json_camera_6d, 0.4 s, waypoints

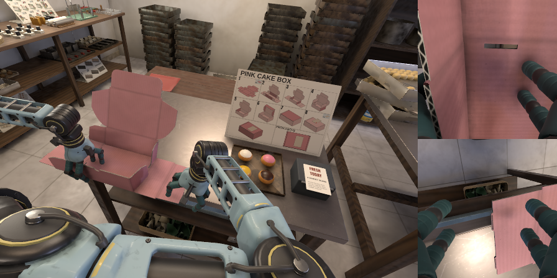R -76 182 636, -36 65 67, -87 -49 1, 77, tips 19 -45 132, 19 48 132, -19 47 131, -19 -47 131. L -424 107 714, -6 73 68, 25 -65 72, 66, tips 19 43 130, 19 -39 131, -19 -39 131, -19 43 131. Base. Camera 1447, 8 -75 -66
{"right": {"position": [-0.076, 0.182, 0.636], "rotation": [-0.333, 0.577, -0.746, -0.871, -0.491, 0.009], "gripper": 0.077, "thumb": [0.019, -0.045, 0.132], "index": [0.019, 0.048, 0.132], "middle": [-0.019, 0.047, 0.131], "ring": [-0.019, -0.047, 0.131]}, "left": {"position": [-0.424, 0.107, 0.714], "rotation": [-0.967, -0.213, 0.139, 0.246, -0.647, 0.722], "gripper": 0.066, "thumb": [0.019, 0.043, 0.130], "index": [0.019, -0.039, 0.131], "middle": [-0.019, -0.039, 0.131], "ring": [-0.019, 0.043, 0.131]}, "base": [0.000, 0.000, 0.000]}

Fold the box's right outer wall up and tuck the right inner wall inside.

{"right": {"position": [-0.031, 0.239, 0.645], "rotation": [-0.381, 0.537, -0.752, -0.746, -0.660, -0.093], "gripper": 0.058, "thumb": [0.019, -0.036, 0.132], "index": [0.019, 0.038, 0.132], "middle": [-0.019, 0.037, 0.131], "ring": [-0.019, -0.036, 0.131]}, "left": {"position": [-0.425, 0.112, 0.717], "rotation": [-0.967, -0.218, 0.135, 0.245, -0.626, 0.740], "gripper": 0.062, "thumb": [0.019, 0.039, 0.131], "index": [0.019, -0.039, 0.131], "middle": [-0.019, -0.039, 0.131], "ring": [-0.019, 0.039, 0.131]}, "base": [0.000, 0.000, 0.000]}
